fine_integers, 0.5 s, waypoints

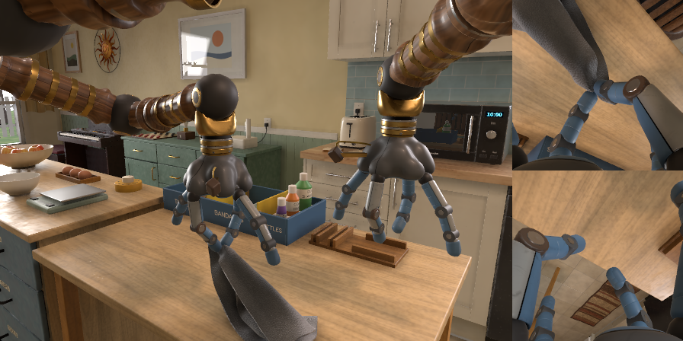R 610 -471 169, 0 0 -100, 99 -17 0, 47, tips 0 -35 179, 116 0 177, 0 32 178, -116 0 177. L 419 -204 134, 0 0 -100, -100 8 0, 2, tips 0 7 176, 139 0 161, 0 -15 177, -139 0 161. Base. Camera -70 -678 437, 77 60 -23, 61 -79 0
61035,-47052,16903,23980,20289,14,4684,0,-3478,17913,11575,-11,17682,-27,3165,17839,-11576,-24,17704,41927,-20423,13430,21251,-23079,-20,177,0,669,17634,13867,14,16135,-33,-1468,17700,-13896,-17,16140,0,0,0

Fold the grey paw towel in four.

61044,-47019,16932,23991,20258,12,4728,0,-3489,17920,11584,-11,17674,-28,3238,17843,-11566,-23,17712,43428,-15715,16186,20561,-23706,-97,0,0,-481,16887,13824,13,16175,3,-357,17133,-13911,-17,16137,1,11,3
